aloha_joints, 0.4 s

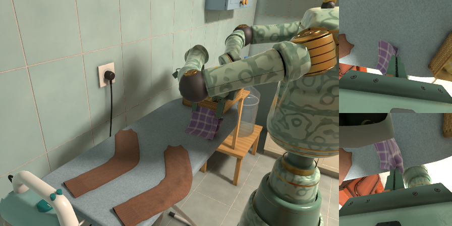R joints 89 -10 -101 95 107 -96 138, 316 126 971, 7 3 -100, -3 -100 -3, 2. L joints 72 31 -77 104 114 -120 -70, 424 120 971, -6 2 -100, -2 -100 -1, 3. Torso joints 389. Base. Camera 18 1008 1416, 46 -77 -44, -85 -52 3
[1.249, 0.540, -1.351, 1.816, 1.997, -2.087, -1.228, 0.03, 1.547, -0.171, -1.770, 1.659, 1.873, -1.670, 2.402, 0.02, 0.389, 0.000, 0.000, 0.000]

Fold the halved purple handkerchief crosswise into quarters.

[1.149, 0.333, -1.378, 1.649, 1.815, -2.002, -1.243, 0.05, 1.456, 0.020, -1.863, 1.841, 1.706, -1.628, 2.417, 0.04, 0.389, 0.000, 0.000, 0.000]
